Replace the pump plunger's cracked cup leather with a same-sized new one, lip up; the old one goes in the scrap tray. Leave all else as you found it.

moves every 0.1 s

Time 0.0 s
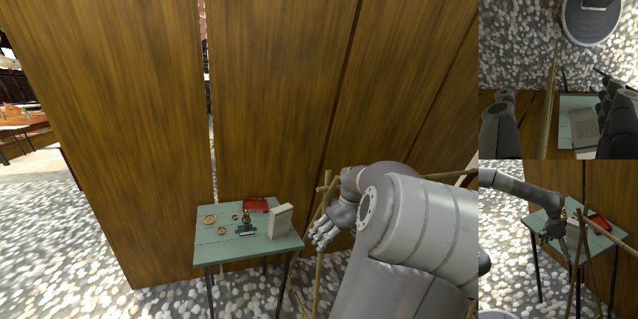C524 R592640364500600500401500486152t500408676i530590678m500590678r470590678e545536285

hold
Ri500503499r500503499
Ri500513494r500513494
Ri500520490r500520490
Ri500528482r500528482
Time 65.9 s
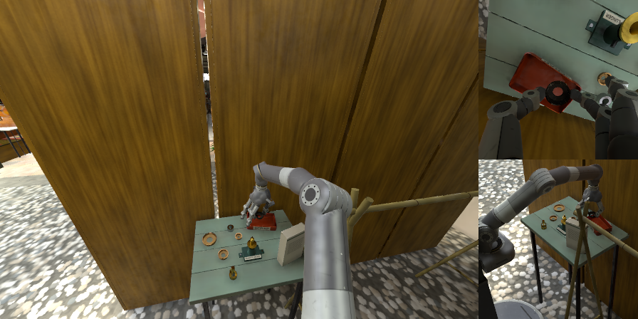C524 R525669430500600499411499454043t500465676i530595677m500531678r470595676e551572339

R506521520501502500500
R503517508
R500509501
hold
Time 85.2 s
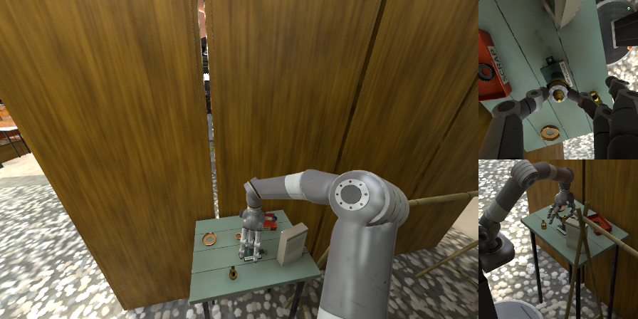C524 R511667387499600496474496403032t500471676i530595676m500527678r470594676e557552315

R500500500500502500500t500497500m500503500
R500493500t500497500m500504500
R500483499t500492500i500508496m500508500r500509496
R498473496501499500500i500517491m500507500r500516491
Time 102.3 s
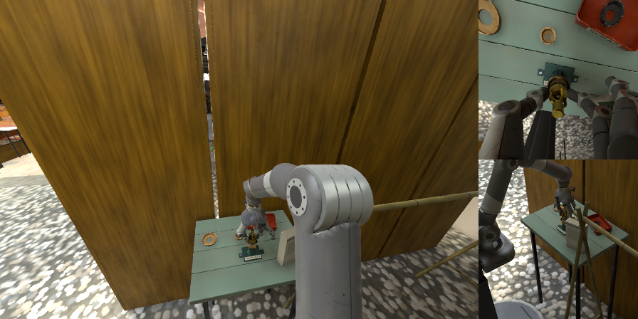C524 R510664387500600500595500531030t500472676i530595676m500525678r470595676e529541305

hold
Rt500514496
R501500499500498500500t500507498m500489497
R501500499500497500500t500499500m500500501
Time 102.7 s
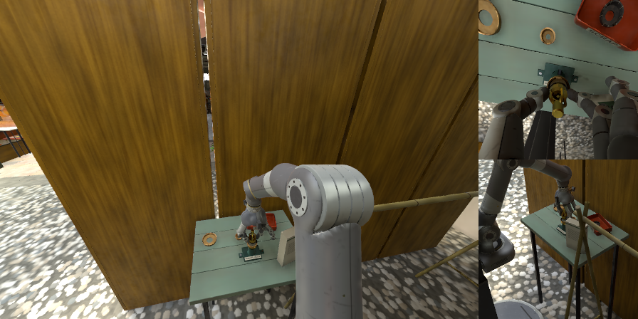C524 R510664387500600501595500531030t500472676i530595676m500525678r470595676e529541305

R501500499499496500500t500499500m500502500
R501500499499494500500t500498500m500503500
R500500499500481500500t500497499m500504499
R500500499500463500500t500494500i500510495m500507500r500510495
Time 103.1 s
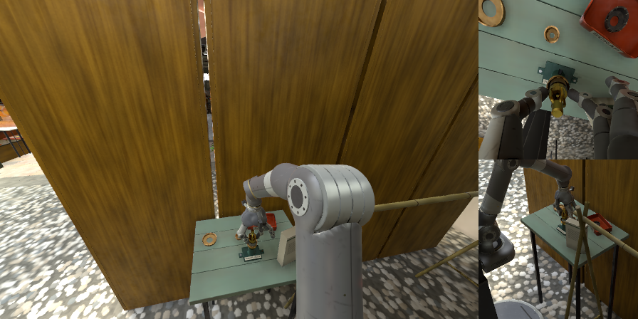C524 R511664387500600500589500545036t500469676i530595676m500528679r470595676e530541305

R500500500500452500500i500519489m500505500r500517491
R500500501500449500500t500497500i500520488m500503500r500517490e512502502
R500500500500449500500i500518488r500515490
R500500500500449500500i500511492r500512491
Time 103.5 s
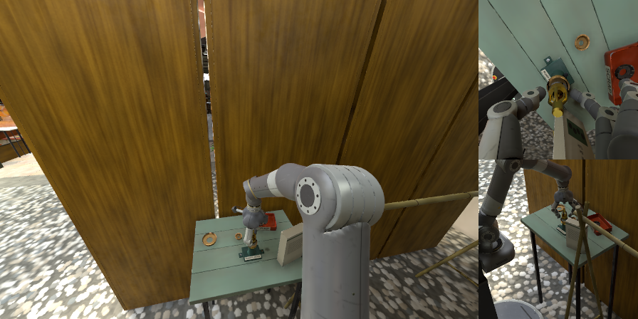C524 R511663387500600500533500595045t500464676i530616664m500533679r470613667e534542306

R499500499500449500500i500508493r500511491
R500500500500449500500i500505496
R501500500500449500500r500504496
R500500500499450500500
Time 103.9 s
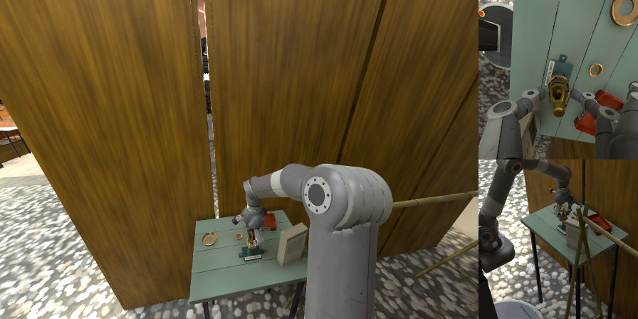C524 R511663387500600501455499589045t500464676i530625657m500533679r470623658e538543307

R500500500499450500500e513504504
R500500500500449500500r500501499
R501500500500449500500
R500500500500449500500
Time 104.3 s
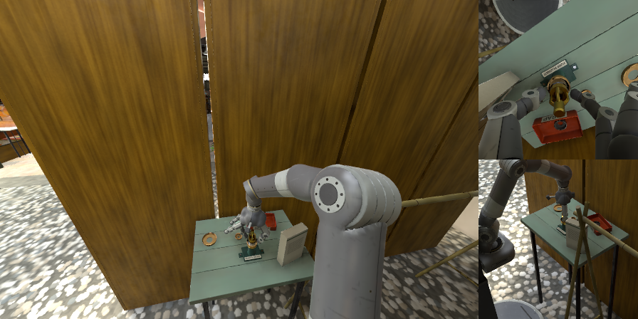C524 R511663387500600500405500530045t500464676i530625657m500533678r470624657e543544308

R500500500500450500500
R500500500500450500500e515505504
R500500500500449500500
R500500500500449500500
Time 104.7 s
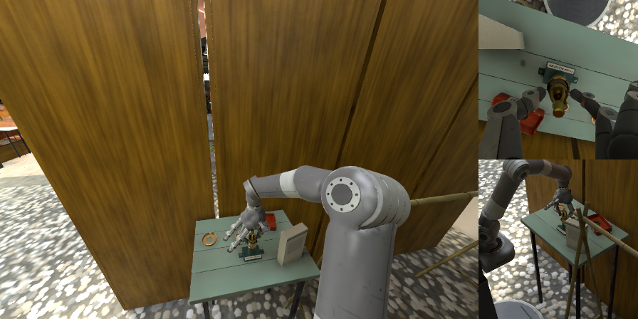C524 R511663387500600500412500453045t500464676i530625657m500533678r470624657e549546309

R499500500500449500500
R499500500500450500500
R500500500500450500500
R501500500500449500500
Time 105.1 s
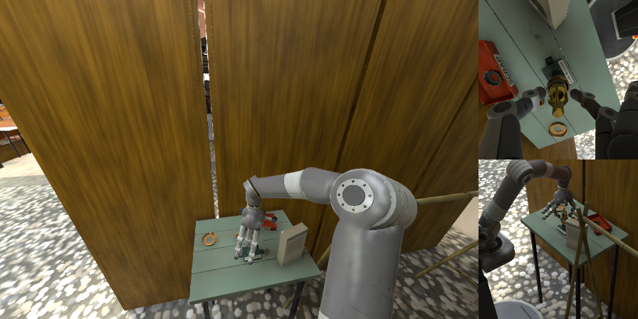C524 R510663387500600500472500404045t500464676i530625657m500533678r470624657e555549311

R500500500500463500500
R500500500500485500500
hold
hold
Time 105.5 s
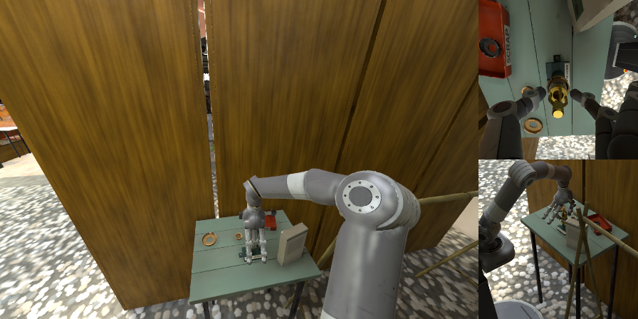C524 R511663387500600500505500400045t500464676i530625657m500533678r470624657e558550312

R500500500500499500500t500505500m500494500
R499500500499498500500t500512500m500487500
R499500500499500500500t500512500m500487500e503503503
R500500500500506500500t500512500m500488499
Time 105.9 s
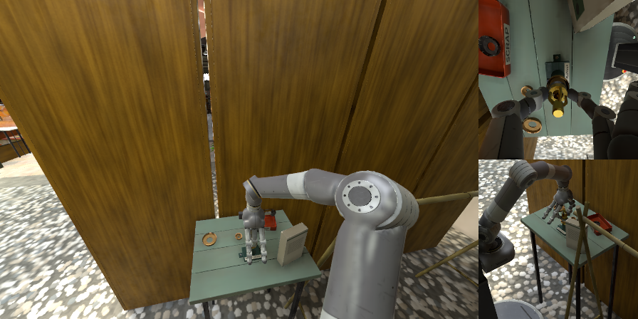C524 R510663387500600499506499400031t500471676i530625657m500526679r470624657e558551312

R501500500500524500500t500502499m500494497r500500501
R500501500500543499500t500507497i500497503m500485494r500496504
R500501500500551499500t500512495i500493506m500477491r500493506
R501500500500552500500t500514495i500491508m500476491r500493506
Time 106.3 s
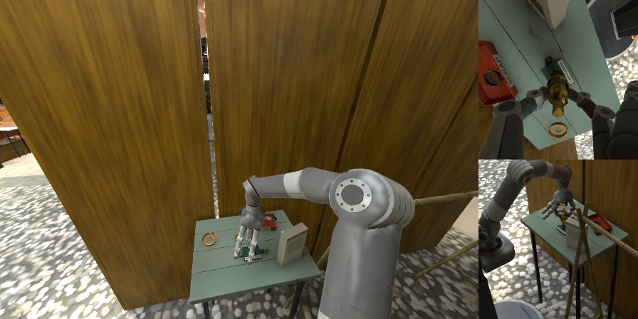C524 R510663387500600500452500412029t500472676i530622660m500525678r470622660e553548311

R501500500500552500500t500515495i500492506m500476491r500492506
R501500500500552500500i500492506m500476491r500492506
R500500500500552500500i500493505r500492506e489495496
R500500500500552499500r500492505
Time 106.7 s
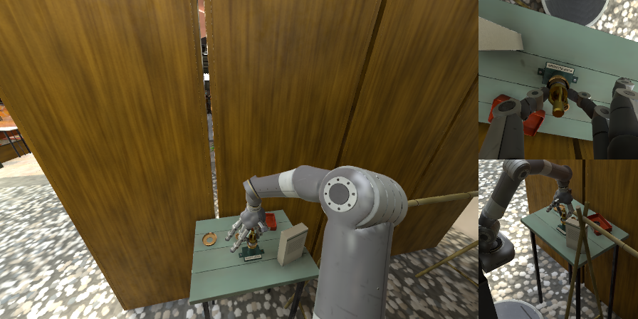C524 R510664387500600499403500474029t500472676i530609670m500525678r470612667e547546309

R500500500500551499500r500492505
R500500500500551500500i500501499r500492505
R501500499501552500500r500492505
R501500499500552499500
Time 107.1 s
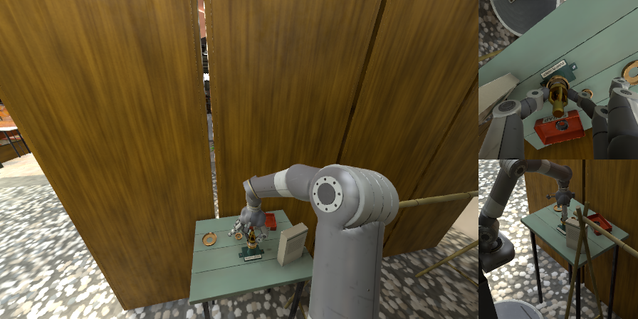C524 R510664387500600500415500552029t500473676i530604673m500525678r470603673e541544308

R500500499500552500500
R500500500500552500500e493498498
R500500499500550500500
R500500500500549500500
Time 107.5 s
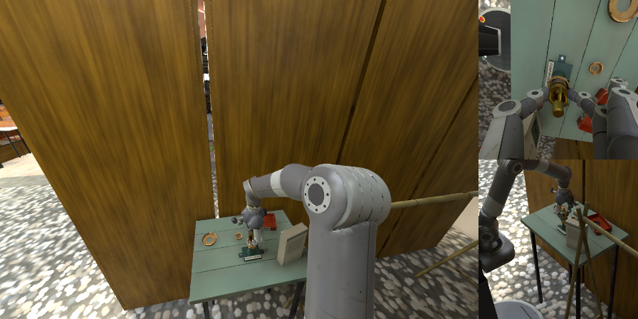C524 R510664387500600500478500598029t500473676i530603673m500525678r470600675e537543307

R500500500500549499500
R500500500500549500500
R500500500500549500500
R500500500500549500500
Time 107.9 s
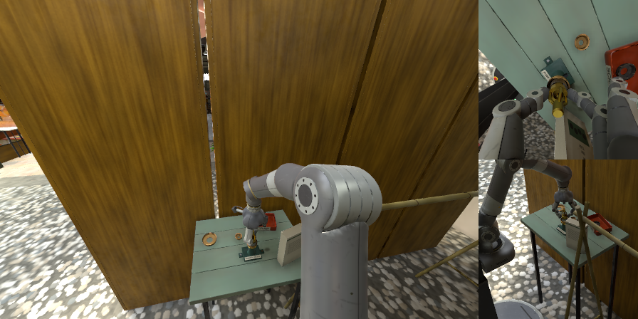C524 R510664387500600500552500586029t500472676i530603673m500525678r470600675e532542306

R500500500500550500500
R500500500500550500500
R500500500500536500500
R500500500500515500500
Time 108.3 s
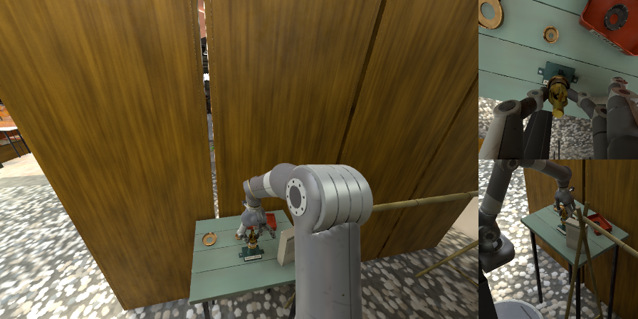C524 R510664387500600500595500533029t500472676i530603673m500525678r470600675e529541306

hold
hold
R500500500500498500500t500510497i500504498m500483495
R500500500500497500500t500503499i500501499m500495499
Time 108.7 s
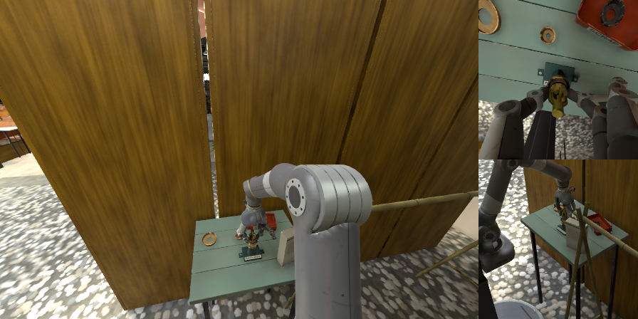C524 R510664387500600500595500531029t500472676i530603673m500525678r470600675e529541305

R500500500500495500500t500499500i500499500m500501500
R500500500500491500500t500498500i500499501m500502500
R500500500500475500500t500497500m500503500e508501502
R500500500500458500500t500496500i500502499m500505500r500502499
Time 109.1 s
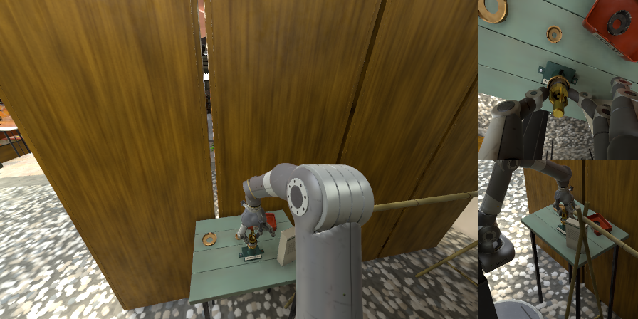C524 R510664387500600500586500551034t500470676i530604673m500528679r470600675e530542306

R501500500500450500500t500493500i500511493m500507499r500513492
R500500500499449500500i500515489m500505499r500515491
R500500500499449500500t500497500i500514489r500514490
R500500500500449501500i500510492r500511491
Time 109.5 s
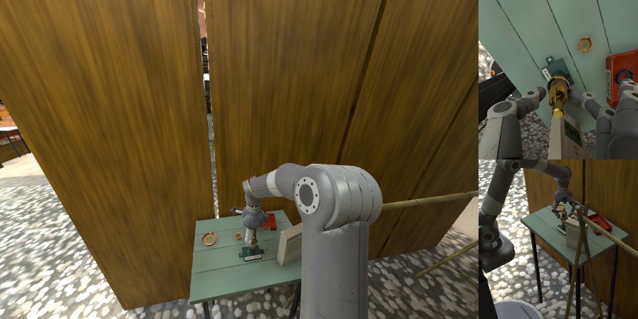C524 R510664387501600500525500597046t500464676i530616664m500534678r470614666e534542307

R500500500500449501500i500508493r500505496
R500500500500449500500r500507495
R500500500500449500500e512503503
R500500500500449500500i500502498r500505495
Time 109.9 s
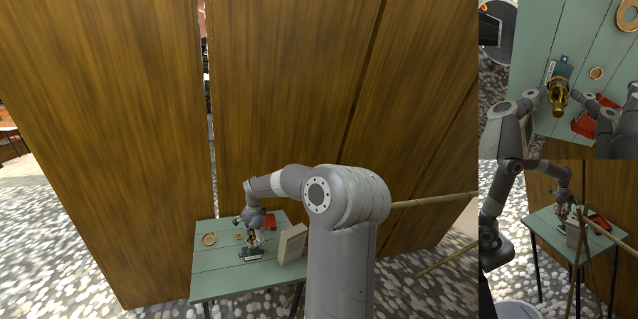C524 R510664387500600500448500585046t500464676i530623658m500534678r470619662e539543307

R501500500500450500500i500501499r500506495
R500500500500450500500
R500500500500449500500
R500500499499449500500
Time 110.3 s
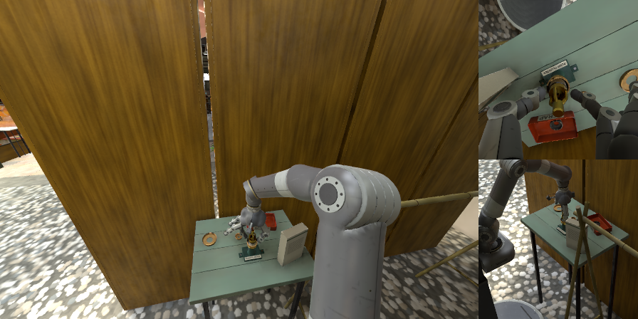C524 R510664387500600500403500523046t500464676i530624657m500534678r470625657e543544308

R500500500499449500500e515506505
R500500501500449500500
R500500500500450500500
R500500499500450500500
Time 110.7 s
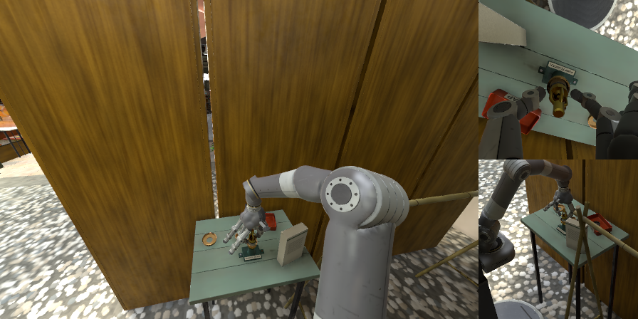C524 R510664387500600500416500446046t500464676i530624657m500534678r470625657e549546310

R500500500500449500500
R500500500500449500500e518508506
R500500500500449500500
R500500500499453501500
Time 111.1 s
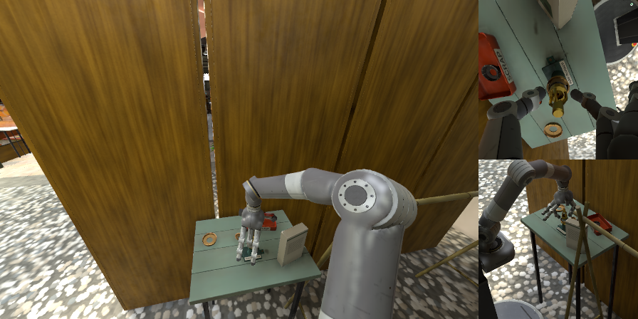C524 R510664387500600500480500402046t500464676i530624657m500534678r470625657e556550312

R500500500499472500500
R500500501500491500500
hold
hold
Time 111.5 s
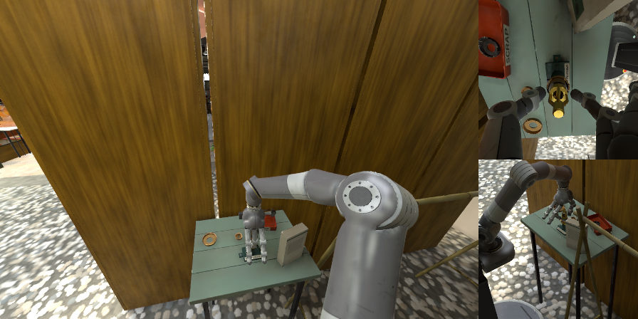C524 R510664387500600499506499400046t500464676i530624657m500534678r470625657e559551313

R500500500501500500500t500505500m500496500
R500500499501498500500t500512500m500488500
R500500499500500500500t500512500
R500500500500505500500t500513500m500488500
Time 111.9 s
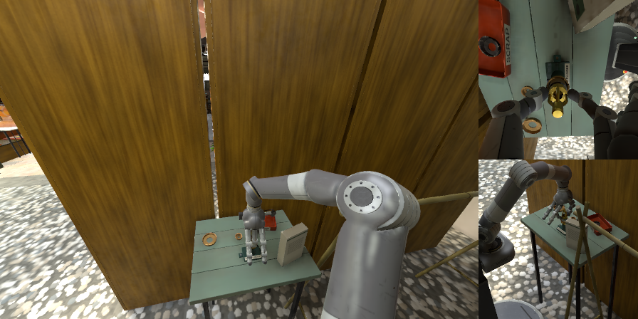C524 R510664387500600500506500400032t500471676i530624657m500527678r470625657e559551312

R500500500500524500500t500503499m500497499
R500500499500543500500t500507497i500496504m500487496r500497503
R499501499500551500500t500512494i500493506m500479491r500493506
R500501500500552500500t500515494i500493506m500477491r500492507
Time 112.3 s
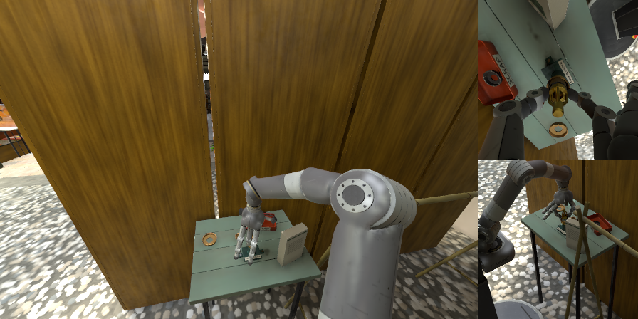C524 R510664387500600500452500412030t500472676i530622660m500526678r470622659e554548311

R500500500500552500500t500516495i500492506m500477492r500492506
R500499500500552500500t500516495i500492506r500492506
R500499500500552500500i500492506r500492506
R500499500500551500500i500492505m500477492r500492505e489496496
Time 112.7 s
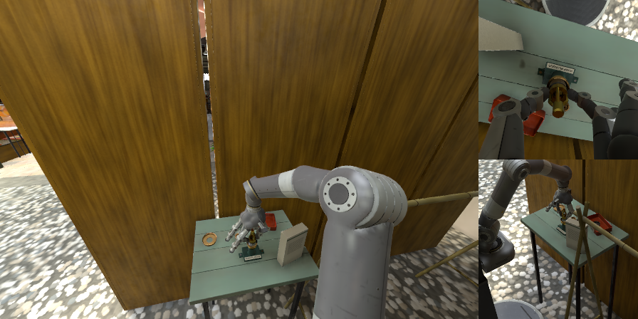C524 R510664387500600500403500474029t500473676i530612667m500525678r470613667e546545309

R500500500500551500500i500492505r500492505
R500500500500552500500i500492505
R500499500501552500500i500492505r500494503
R500500500501552500500i500492504r500494503
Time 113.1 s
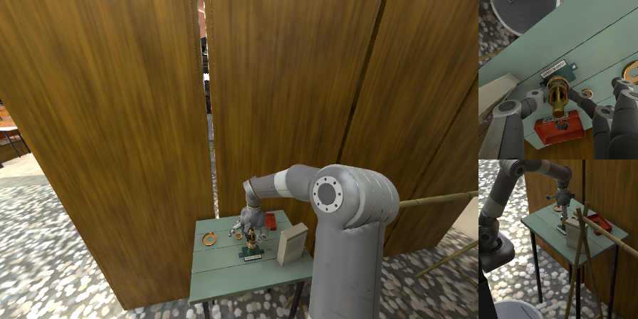C524 R510664387500600500415500552029t500473676i530603673m500525678r470605672e541543308

R500500500500552500500
R500500500499551500500r500494503
R500500500500550500500i500497501e493498499
R500500500500550500500
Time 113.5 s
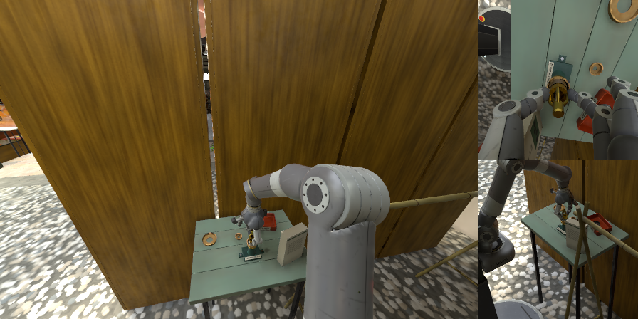C524 R510664387500600500477500597029t500473676i530597675m500525678r470598675e537543307

R500500500500550500500i500498501r500497501
R500500500500549500500
R500500500500549500500
R500500500500549500500
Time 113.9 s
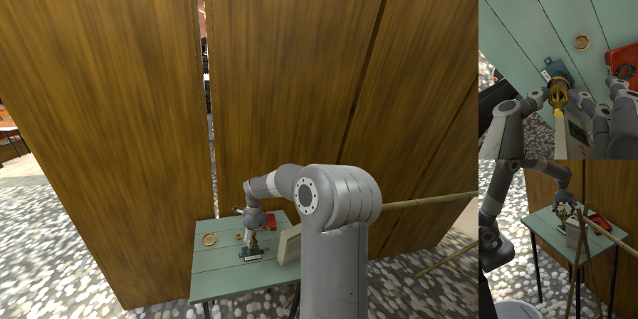C524 R510664387500600500552500585029t500473676i530595676m500526678r470595676e532542306

R500500500500549500500
R500500500500549500500
R500500500500536500500
R500499500500516500500
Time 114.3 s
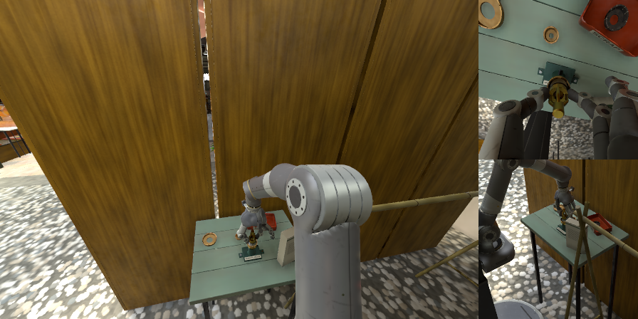C524 R510664387500600500594500533029t500473676i530595676m500526678r470595676e529541306

hold
hold
R500500499500498500500t500511497m500483495
R500500500500496500500t500503499m500495499
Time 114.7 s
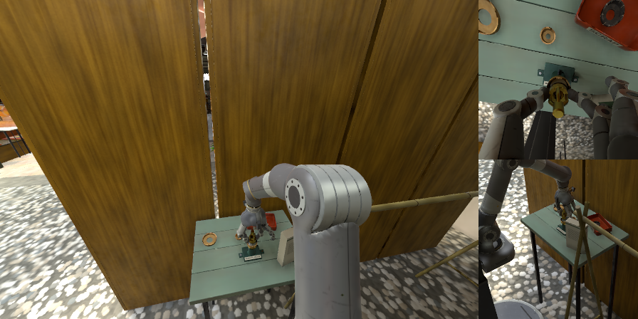C524 R510664387500600500595500531030t500473676i530595676m500526678r470595676e528541305

R501499500500495500500t500499500m500501500
R501500500500491500500t500498500m500502500
R500500499500475500500t500497500m500503500e508501501
R500500499500458500500t500496500i500502499m500504500r500502499
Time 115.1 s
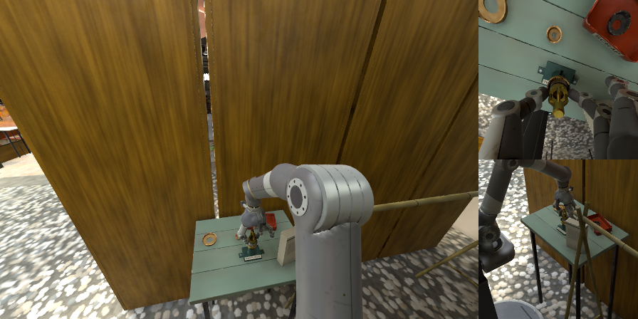C524 R510664387500600500586499551035t500470676i530595676m500529678r470595676e530541306

R501500500500450500500t500494500i500515492m500506500r500515492
R500500500499449500500i500520489m500504500r500520489
R500500500499449500500i500522486r500520488
R500500500500449500500i500515489r500515489
